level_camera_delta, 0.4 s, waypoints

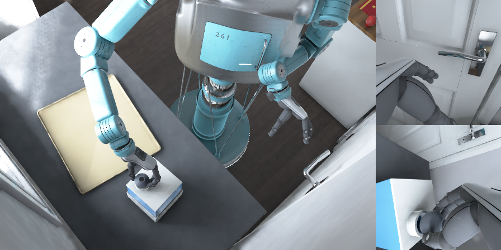R -63 1240 344, -10 89 -44, 98 0 -21, 39, tips 16 19 124, 22 74 125, 4 73 125. L 415 1201 488, -13 72 -68, -98 0 18, 96, tips 15 12 123, 21 -106 124, 4 -106 125. Base. Camera 1460, 6 92 40, 100 -7 0

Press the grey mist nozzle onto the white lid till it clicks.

R500520499500500500486t503534489i499476493m501487496 L500500500 B500500500
